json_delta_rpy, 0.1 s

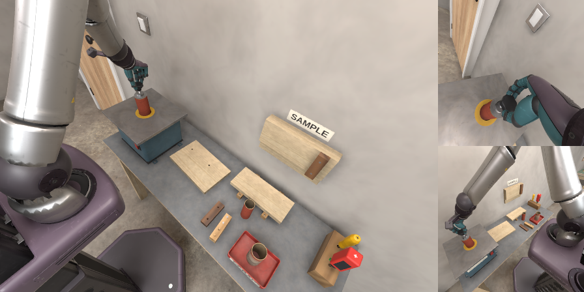R 503 326 363, 0 0 -100, 83 55 0, 32, tips 15 24 124, 24 71 125, 6 71 125, -10 43 56, -22 42 51. Base. Camera 96 -393 876, 54 35 -76, 61 -79 7

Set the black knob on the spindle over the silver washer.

{"arm": {"position": {"x": -0.2, "y": 0.0, "z": -1.9}, "grip": 0.18}}
